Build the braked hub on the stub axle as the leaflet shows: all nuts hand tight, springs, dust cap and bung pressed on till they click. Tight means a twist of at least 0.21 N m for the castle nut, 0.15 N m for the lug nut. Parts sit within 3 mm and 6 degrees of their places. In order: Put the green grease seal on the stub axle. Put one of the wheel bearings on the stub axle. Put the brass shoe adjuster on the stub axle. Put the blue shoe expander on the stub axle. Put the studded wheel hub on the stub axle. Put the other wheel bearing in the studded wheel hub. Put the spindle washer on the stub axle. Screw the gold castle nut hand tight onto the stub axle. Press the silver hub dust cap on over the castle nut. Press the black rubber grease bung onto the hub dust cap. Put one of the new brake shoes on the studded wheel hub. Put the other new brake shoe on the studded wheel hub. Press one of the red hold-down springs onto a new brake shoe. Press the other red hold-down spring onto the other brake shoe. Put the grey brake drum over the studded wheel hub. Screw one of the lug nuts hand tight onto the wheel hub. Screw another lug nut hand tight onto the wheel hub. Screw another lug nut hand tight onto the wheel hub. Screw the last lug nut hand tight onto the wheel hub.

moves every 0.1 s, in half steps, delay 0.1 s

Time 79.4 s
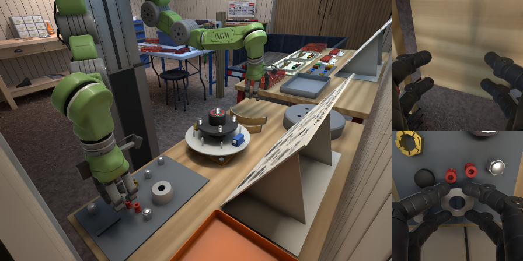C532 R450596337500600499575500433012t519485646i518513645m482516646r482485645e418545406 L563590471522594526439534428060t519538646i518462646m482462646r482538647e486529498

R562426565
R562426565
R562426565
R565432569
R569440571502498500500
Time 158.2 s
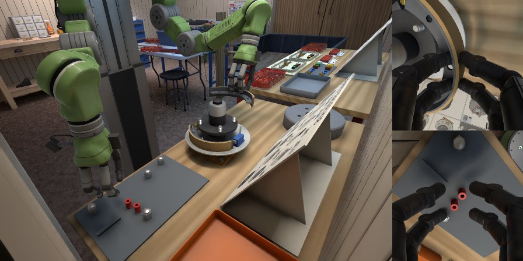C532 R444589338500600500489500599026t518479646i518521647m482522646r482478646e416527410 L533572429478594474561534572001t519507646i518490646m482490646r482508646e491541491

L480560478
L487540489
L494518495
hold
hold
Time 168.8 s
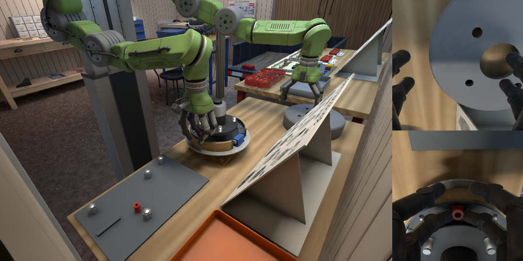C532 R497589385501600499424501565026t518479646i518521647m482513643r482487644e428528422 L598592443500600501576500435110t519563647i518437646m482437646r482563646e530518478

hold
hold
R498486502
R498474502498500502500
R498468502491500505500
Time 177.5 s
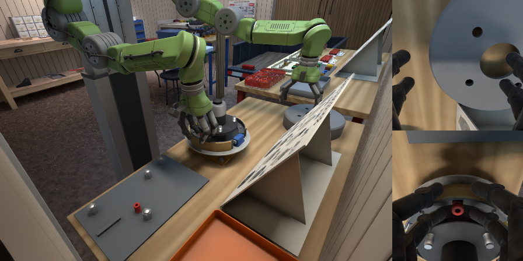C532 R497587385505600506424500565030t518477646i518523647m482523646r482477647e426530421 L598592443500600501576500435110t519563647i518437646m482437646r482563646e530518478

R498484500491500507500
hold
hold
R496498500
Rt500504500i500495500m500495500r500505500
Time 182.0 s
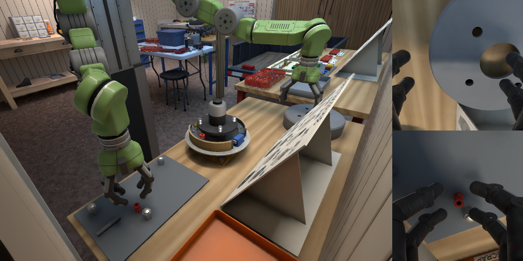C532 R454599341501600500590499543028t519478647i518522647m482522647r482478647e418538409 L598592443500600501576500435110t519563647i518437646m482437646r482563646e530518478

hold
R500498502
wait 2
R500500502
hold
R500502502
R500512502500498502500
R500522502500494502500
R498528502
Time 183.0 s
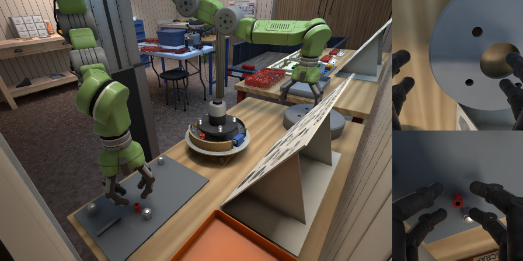C532 R455600341501600500590499543028t519478647i518522647m482522647r482478647e419538409 L598592443500600501576500435110t519563647i518437646m482437646r482563646e530518478

R498528502
R498522502
R500514502
hold
R498500502
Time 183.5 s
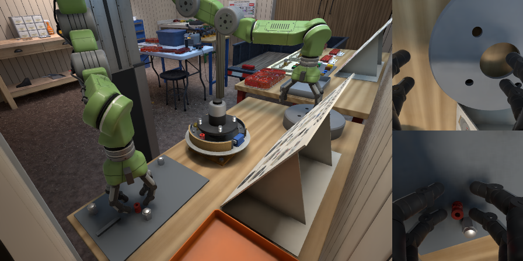C532 R455607341500600500589500545028t519478647i518522647m482522647r482478647e419540409 L598592443500600501576500435110t519563647i518437646m482437646r482563646e530518478

hold
hold
Rm500496501r500504501
Rm500492498r500508498
Rm500492498r500508498
Rm500492497r500508497
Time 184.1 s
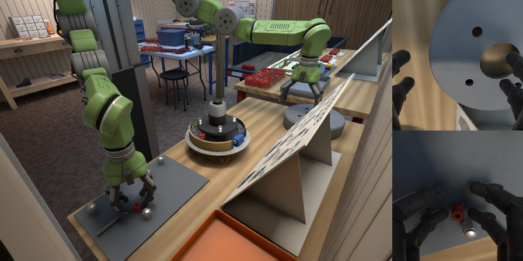C532 R455607341500600500589500545028t519478647i518522647m482518647r482482647e419540409 L598592443500600501576500435110t519563647i518437646m482437646r482563646e530518478

Rm500492497r500508497
Rm500492497r500508497
hold
hold
hold
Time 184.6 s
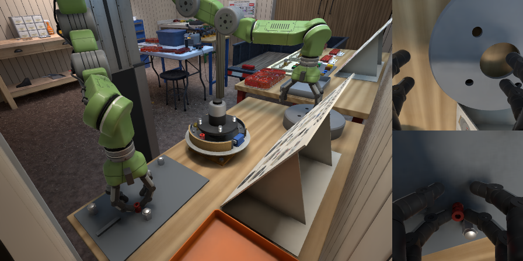C532 R455607341500600500589500545028t519478647i518522647m482514645r482486645e419540409 L598592443500600501576500435110t519563647i518437646m482437646r482563646e530518478

R504488504500502500500
R509472511500506500500
R521450526498512500500
R536434544500516500500
R549422555500520500500e508476519 Le502498498
R556418560500522500500
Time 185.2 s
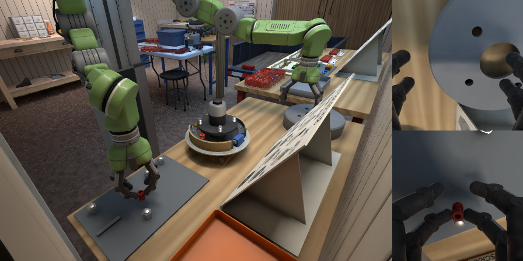C532 R459598346500600500592500539028t519478647i518522647m482514645r482486645e419538413 L598592443500600501576500435110t519563647i518437646m482437646r482563646e530518478

R558418564502522500500
R558418564502522500500
R558416564502524500500
R558418564502524500500
R560420566502524500500
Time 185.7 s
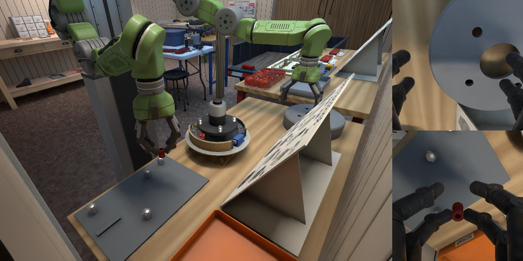C532 R474577362500600499598501520028t519478647i518522647m482514645r482486645e421532417 L598592443500600501576500435110t519563647i518437646m482437646r482563646e530518478

R561426569502522500500e528450505 Le502500498
R567436573502522500500e529452507 Le502502498
R570448578502522500500e535464508
R574464582502522498500e543484508
R578478584502524498500e545488511
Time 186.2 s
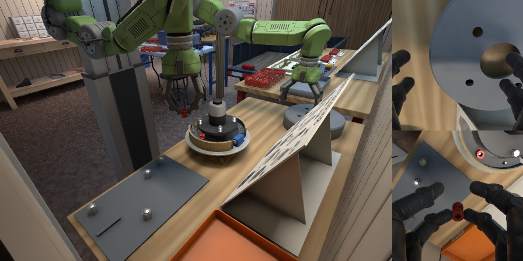C532 R490559380499600499600501499028t519478647i518522647m482514645r482486645e428521420 L598592443500600501576501435110t519563647i518437646m482437646r482563646e530519478

R577490588500524498500e545486513 Le502498498
R577496588500522498500e547482515 Le502498498
R577498588500522498500e552484517
R578500586502522498500e560488518
R578510584502522498500e560498518
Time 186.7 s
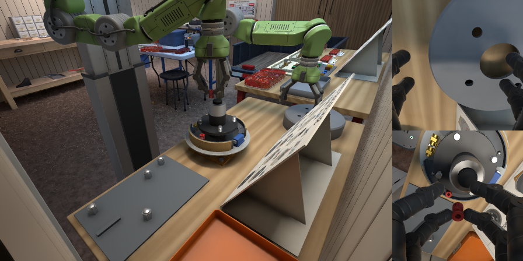C532 R510557403499600499598501479028t519478647i518522647m482514645r482486645e440517424 L598592443500600501576500435110t519563647i518437646m482437646r482563646e530519478

R574526580500522498500 Le504490498
R560556566500522498500
R541582548500522496500
R519600526500522496500
R505594509500520496500
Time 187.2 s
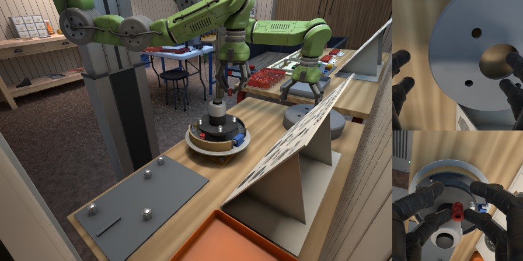C532 R527567422498600499592502460028t519478647i518522647m482514645r482486645e453521429 L598592443500600500576500435110t519563647i518437646m482437646r482563646e530519478

R498574500500514496500
R496550498500510496500
R496526498
hold
hold
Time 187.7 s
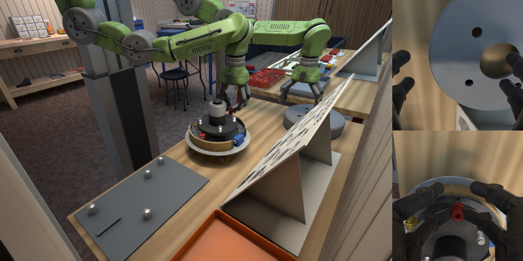C532 R528584423499600500586501449028t519478647i518522647m482514645r482486645e452530430 L598592443500600501576500435110t519563647i518437646m482437646r482563646e530519478

hold
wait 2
R496498498
R494498497
hold
hold
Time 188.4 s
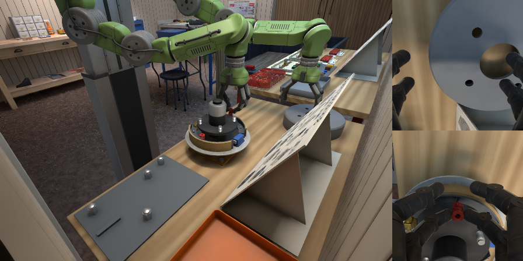C532 R528584423500600500586500449028t519478647i518522647m482514645r482486645e452530430 L598592443500600501576500435110t519563647i518437646m482437646r482563646e530519478

hold
R498504500502500498500e502512496 Le502512500
R498510500504500496500
R496514500504500498500
R498510500
R496514500
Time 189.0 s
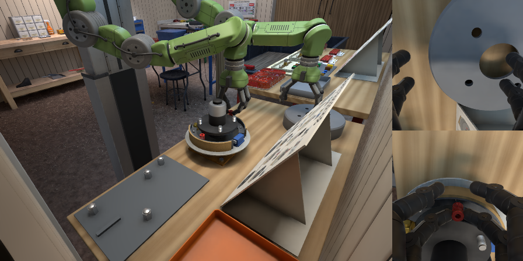C532 R528586423501600502586501449028t519478647i518522647m482514645r482486645e451533429 L598592443500600500576500435110t519563647i518437646m482437646r482563646e529521478

R498512500
R498510500
R496508500
R496504500
hold
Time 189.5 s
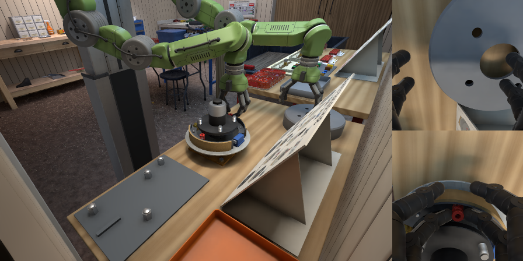C532 R528589423500600502586501449028t519478647i518522647m482514645r482486645e451534429 L598592443500600500576500435110t519563647i518437646m482437646r482563646e529521478

hold
Rm500495498r500505498
Rm500498499r500502499
Rt500499500m500501500r500499500
Rt500498500i500502500m500501500r500499500
Rt500497500i500503500m500502500r500498500
Rt500497500i500504500m500502500r500498500
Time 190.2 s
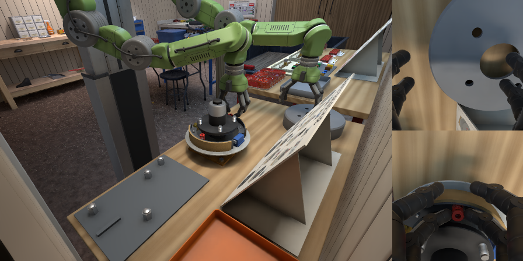C532 R528589423501600502586501449029t519477647i518522647m482515645r482485645e451534429 L598592443500600500576500435110t519563647i518437646m482437646r482563646e529521478

Rt500499500i500502500m500502500r500498500
Rt500501500m500507501r500493501
Rt500501500i500499500
Rm500506501r500494501
Rm500505501
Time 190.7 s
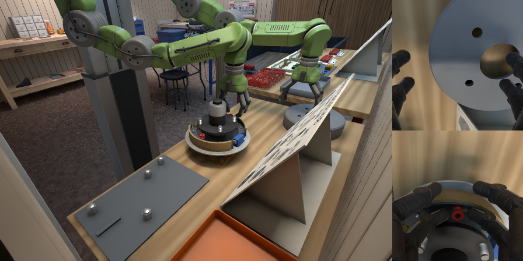C532 R528589423500600502586501449034t519476647i518525647m482520646r482479646e451534429 L598592443500600500576500435110t519563647i518437646m482437646r482563646e529521478

Rm500505501
Rm500505501
R498496500m500505501
R498494500m500505501
R498488500m500505501
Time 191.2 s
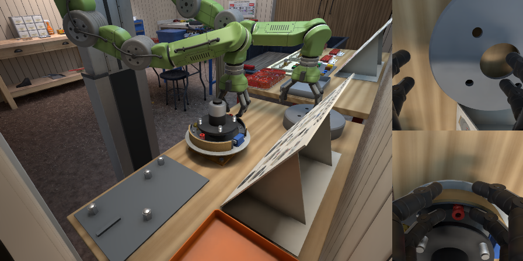C532 R528589423501600502586500449033t519476647i518525647m482522646r482476646e451534429 L598592443500600501576500435110t519563647i518437646m482437646r482563646e529521478

R496482500498500500500
R496478502m500501500
R496480502498500502500m500498500
R498486500
hold
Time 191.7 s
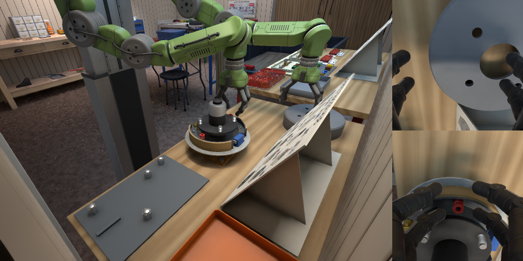C532 R528585423500600501586500449033t519476647i518525647m482526647r482476646e451533429 L598592443500600500576500435110t519563647i518437646m482437646r482563646e529521478

hold
hold
R496496500t500503500i500496500m500497500r500503500
Rt500505500i500494500m500494500r500505500
Rt500505500
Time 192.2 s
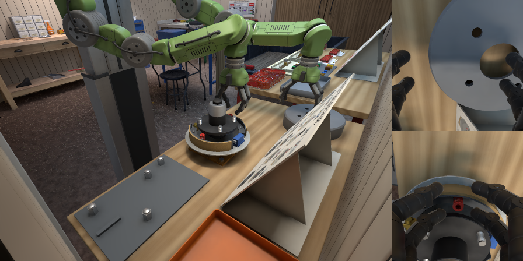C532 R528584423500600500586500449030t519477647i518523647m482523647r482478647e451532429 L598592443500600501576500435110t519563647i518437646m482437646r482563646e529521478

Rt500505500i500494500m500494500r500505500
R498500500t500505500i500494500m500494500r500505500
Rt500505500i500494500m500494500r500505500
R498502500t500505500i500494500m500494500r500505500
R496504500t500505500i500494500m500494500r500505500
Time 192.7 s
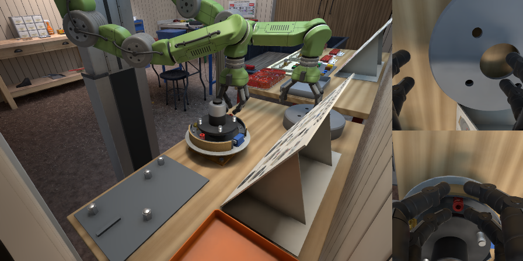C532 R528585423500600500586500449013t519485647i518514647m482514647r482485647e451532429 L598592443500600501576500435110t519563647i518437646m482437646r482563646e529521478

R496508500t500505500i500494500m500494500r500505500
R496510500t500505500i500494500m500494500r500505500
R498512500t500505500i500494500m500494500r500505500
R498512502t500505500m500499499r500505500
R494514501t500504498i500493497m500493497r500507497
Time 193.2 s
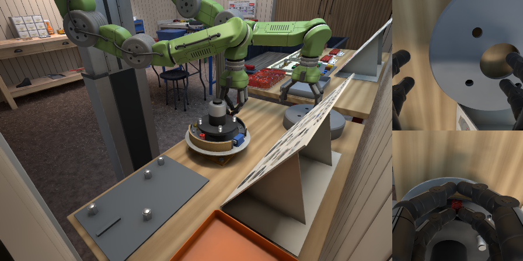C532 R528586423500600500586500449000t519493647i518507648m482507647r482490647e451533429 L598592443500600500576500435110t519563647i518437646m482437646r482563646e529521478

R494518499t500507496i500487493m500487494r500513494
R496518500t500502498i500494496m500493497r500505497
Rr500506498
Rt500502499i500496498m500494498r500506498
hold
R494514501t500502499i500496498 L498500500
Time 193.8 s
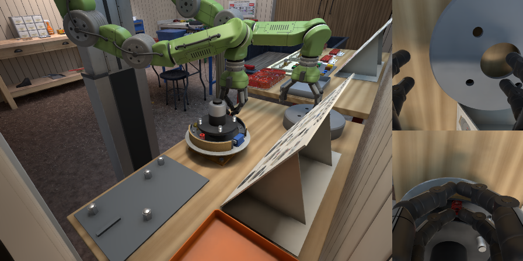C532 R528587423500600500586500449000t519493646i518505646m482508646r482489646e452533429 L598592443500600501576500435110t519563647i518437646m482437646r482563646e530520478

R492508501502498500500t500488502i500511502m500508502r500493502 L498506500
R492498503t500463504i500538504m500535504r500467504 L496514500
R495476506t500451501i500554501m500553501r500449501 L496514500
R500452504502496498500t500458497i500546497m500550498r500456498 L494514501498500500500
R501444506500474498500t500477496i500527496m500528496 L492522503
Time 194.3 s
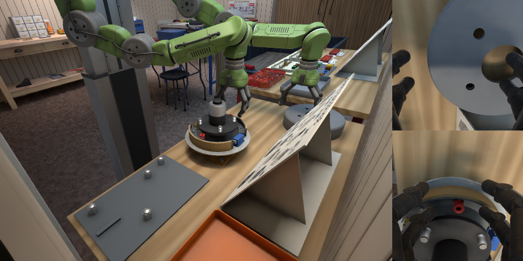C532 R528584423500600500587500450078t519452650i518545650m482545650r482454650e451533430 L598595443500600500576501435110t519563647i518437646m482437646r482563646e530521478

R499454506498446498500 L489534507
R501462508496424496500t500498500m500503499 L489530507
R503464506496412496500 L485520512
R505466509496408496500 L469508527
R505466509496406496500 L451504545
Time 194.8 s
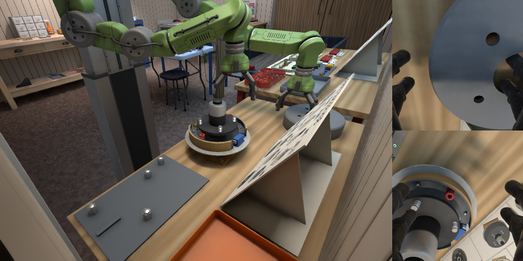C532 R529573425504600499600496506110t519437647i518563647m482563646r482438647e451527430 L595602445500600500576500435110t519563647i518437646m482437646r482563646e528523479

R503468510496406496500 L436502558t500498500
R503470512497406494500 L423500566t501490502r500491502
R501492514495406493500 L413500567t502486503r500487504
R501516512495406493500 L407500563t502484503r500484504
R501530508494406495500 L404500554t501487504i500508502m500507502r500484505
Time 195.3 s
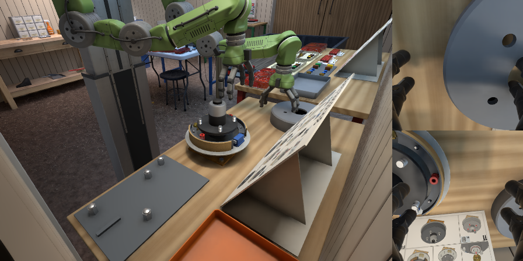C532 R532569428508600501562494578110t519437647i518563647m482563646r482438646e451523431 L580602458501600499576499435118t517571644i518437646m482437646r482572644e511540490

R504532504497406494500 L403500544t501484504i500517502m500516502r500477505
R502532504497406494500 L400502534t501480504i500524502m500524502r500470505
R501532506497406494500e498490496 L397504526e454518519
R501532508497408494500 L393504519t501487501i500507500m500508500r500479503
R501532508497408494500 L394506515t501495500i500495500m500495500r500489502
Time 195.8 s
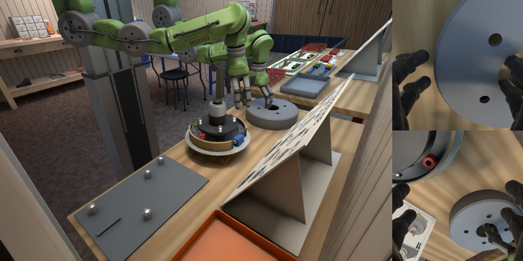C532 R534577430510599506482496598110t519437647i518563647m482563646r482438646e450524431 L558601467501600499577499436082t517558648i518460649m482459649r482560648e490548500

R501532506497406494500 L407506509t501500500i500489500m500489500r500494501
R502526504497414494500 L429504503502504504500t501501500i500488499m500488499r500496501
R500518502498444496500 L462500496t501501500i500490499m500490499r500497501
L487494489t501500500i500492499m500492499r500497501
R496500498 L499476486t501500500i500494499m500494499r500497501
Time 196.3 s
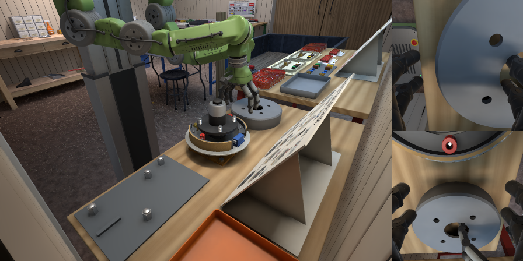C532 R535584431508599510425500566110t519437647i518563647m482563646r482438646e452523430 L543601468501600500577499436099t518562647i518447648m482446648r482565647e476551506

L505460488i500495499m500495499
L526458503498504504500t500500499i500494499m500495499r500497500
L552466517495504506500t500501500i500494499m500495499r500499499
L584478529491504507500t500501500
L603490535491502507500r500501499
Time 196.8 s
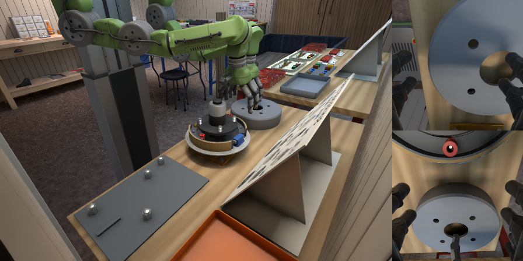C532 R534584431509599510425500567110t519437647i518563647m482563646r482438646e452523430 L551593469498600498576500434108t519563647i518439647m482439647r482562647e482548503

L611494540491502507500
L603496537491502507500r500501500
L579494530493502505500
L554494522496502502500
L527496511
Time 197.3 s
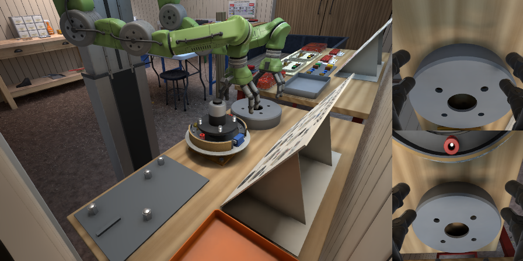C532 R535584431509599510425500567110t519437647i518563647m482563646r482438646e452523430 L576592478490599490574501433110t519563647i518437646m482438647r482563647e505541501

hold
hold
hold
hold
hold
L496498500
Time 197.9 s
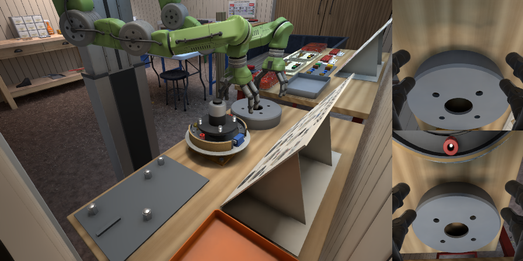C532 R535584431509599510425500567110t519437647i518563647m482563646r482438646e452523430 L578592479491599490574500433110t519563647i518437646m482438647r482563647e509540501

L496498498
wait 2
L496498500
hold
R502512500500498498500 L498512502500496500500
R510534501500496498500 L497538506500490500500
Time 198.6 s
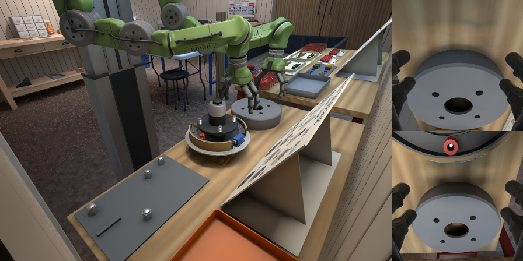C532 R535584431509599510425500567110t519437647i518563647m482563646r482438646e452523430 L578592478491599490574500433110t519563647i518437646m482438647r482563647e508540501

R516560504500494498500 L497560506500490500500
R522578504500494498500 L496564502500494500500
R519582506500494498500 L494554497
R512570505 L494538495
R503552506 L494522497
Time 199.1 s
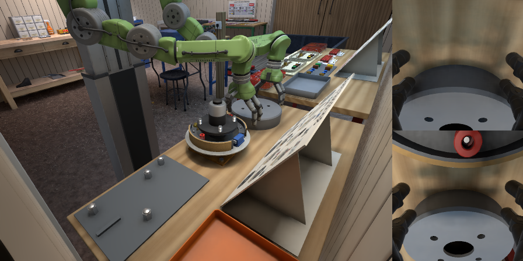C532 R539600432508599511422500563110t519437647i518563647m482563646r482438646e457526430 L577606479490599489578501437110t519563647i518437646m482438647r482563647e508543502

R499536506
R498520504
hold
R498500500
hold
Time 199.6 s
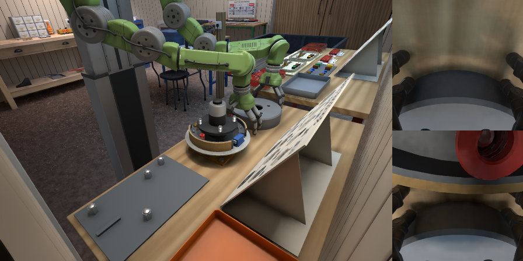C532 R540609433509599511422500563110t519437647i518563647m482563646r482438646e459528430 L577609479491599489578500437110t519563647i518437646m482438647r482563647e507544502

hold
R500498502 L496498498
R503498506 L491498493
R505498511 L489498489
R507498511 L487498489
R507498513 L487498487
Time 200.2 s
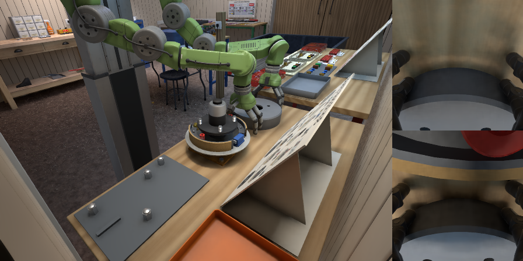C532 R541609434509599510422500563110t519437647i518563647m482564646r482437646e460528431 L576609478491599490578500437110t519563647i518437646m482437646r482564646e506544501

R511496513m500498501 L484498484
R512494515m500496501r500503501 L482498482r500496501
R514492518m500494502 L480498480
R514492520m500491502r500506502 L480500480m500505502r500493502
R514492520m500489503r500508503 L478500480m500508502r500491502
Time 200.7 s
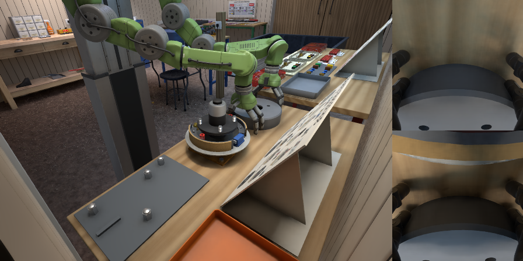C532 R542610435508599510423500564110t519437647i518563647m482570645r482431645e462527431 L575609476493599491577500436110t519563647i518437646m482431645r482569645e505545501

R514490520m500487504r500511504 L478498480m500510503r500489503
R514486520m500485504r500514504 L478496478m500512503r500487503
R514482520m500482504r500517504 L476494477m500513503r500486503
R516480522m500480505r500520505 L474490477m500515503r500485503
R516478522m500479505r500522505 L474488477m500516503r500484503
